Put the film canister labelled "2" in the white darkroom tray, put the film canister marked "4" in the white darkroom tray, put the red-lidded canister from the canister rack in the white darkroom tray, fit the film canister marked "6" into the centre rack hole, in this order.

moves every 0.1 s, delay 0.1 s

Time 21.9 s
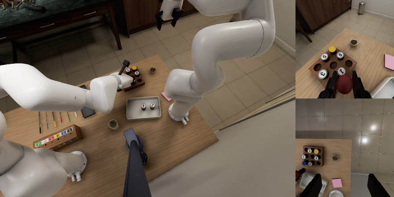C564 R526621425485599505588511545089e543554316 L474659359537568563586500449031e414557267

L510505443499513500500
L510507443500511500500
L509511446500508500500
L508512456500505500500
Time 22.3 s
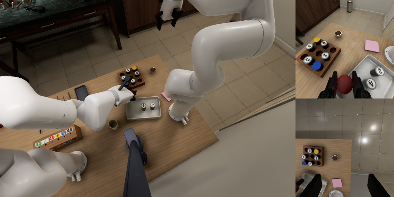C564 R526621425485599505589511545089e543554316 L477661339545568558579500438031e410555260

L505511469500503500500
L504507482
L501504492
hold
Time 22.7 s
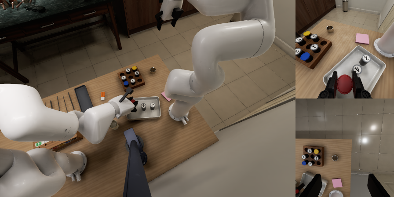C564 R527623423485599505588511545089e544555313 L480666326547568556577500436031e414556256

hold
hold
L501505500
L501512500
L500522500
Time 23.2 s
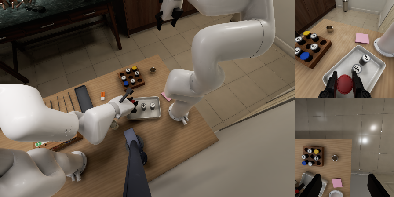C564 R526621425485599505589511545089e543554316 L479666328547569556576500435031e414555261

L500527500
L499528500
L500522500
L500516500e518512517
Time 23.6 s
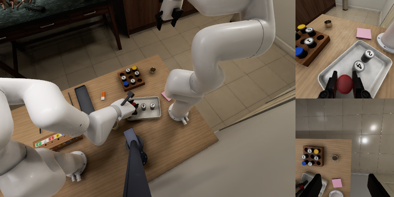C564 R526621425485599505589511545089e543554316 L479676328547569556576500435031e424561272

L500512500500500499511e513509511
hold
L500503500
hold
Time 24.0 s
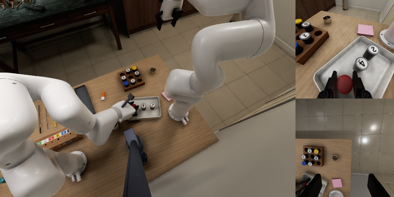C564 R527623423485599505588511545089e544555313 L481681325547568556576500436039e429565272

hold
hold
L500491500
L500481502
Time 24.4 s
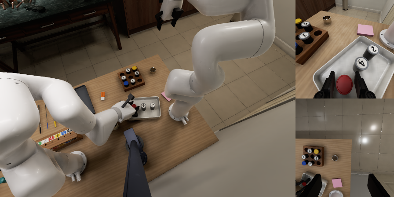C564 R527623423485599505588511545089e544555313 L481681325547568556576500436042e429564272

L501471513500499500500
L500470526500497501500
L501476544501494500500
L500490552500491500500
